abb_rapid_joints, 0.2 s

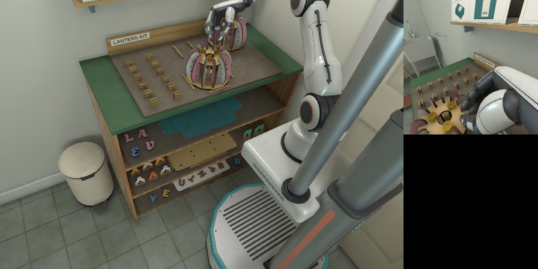R joints 20 46 66 20 102 -90, 683 -3 1034, -42 50 -75, 77 64 -1, 8, tips 21 52 177, 33 81 178, 9 82 178, -14 57 88, -30 55 81. Torso joints 530. Base. Camera -265 678 1699, 54 -37 -75, -50 -86 7
MoveAbsJ [19.7,46.0,66.0,19.9,102.1,-89.8], vmax, fine, tool0;
g_MoveTo 8.5;
Set_thumb [21.3,51.7,176.6];
Set_index [33.4,81.3,178.4];
Set_middle [9.0,81.7,178.0];
Set_ring [-13.9,56.8,88.0];
Set_little [-30.5,55.4,80.8];
Set_torso [530.2];
Set_base [0.0,0.0,0.0];

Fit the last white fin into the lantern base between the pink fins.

MoveAbsJ [20.3,43.1,66.6,18.5,103.4,-89.0], vmax, fine, tool0;
g_MoveTo 14.6;
Set_thumb [21.4,46.2,176.6];
Set_index [33.4,86.8,178.4];
Set_middle [8.9,86.7,178.0];
Set_ring [-14.0,56.2,91.4];
Set_little [-29.9,55.9,84.2];
Set_base [0.0,-0.1,0.0];
